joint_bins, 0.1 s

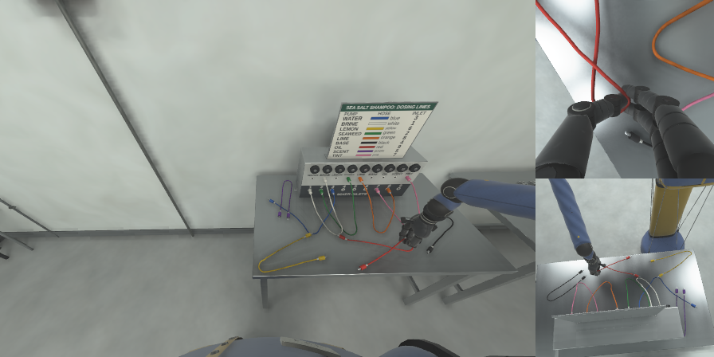R joints 93 78 -126 97 -57 -4 131, 563 -694 915, -1 -1 -100, 92 -39 -1, 0, tips 0 -3 174, 15 3 178, -15 4 177. Torso joints 924. Base. Camera 138 -12 1745, 73 -1 -68, -1 -100 -1

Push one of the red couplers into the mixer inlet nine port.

125 126 127 125 132 129 127 0 128 128 128 128 128 128 128 128 128 128 128 128 128
